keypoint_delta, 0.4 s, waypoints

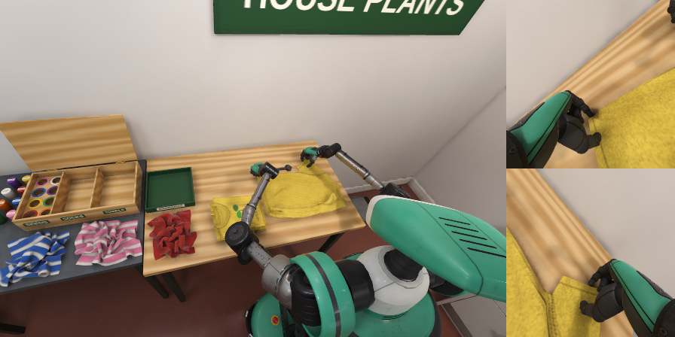R 395 955 867, 0 100 1, -55 -1 84, 20, tips 15 23 124, 15 72 126, 6 43 74, -10 40 66, -21 39 59. L 134 956 736, -1 100 0, 27 0 -96, 20, tips 15 -22 124, 15 -72 126, 6 -43 74, -10 -40 66, -21 -40 59. Base. Camera 971, 8 76 64, 99 -10 0

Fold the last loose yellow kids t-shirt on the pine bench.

R502502497492499513509499486t500513498i502486497m500500497r500500497l500500498 L501502495495501516504501486t501488497i502515497m500500497r500500497l500500498 B500500500
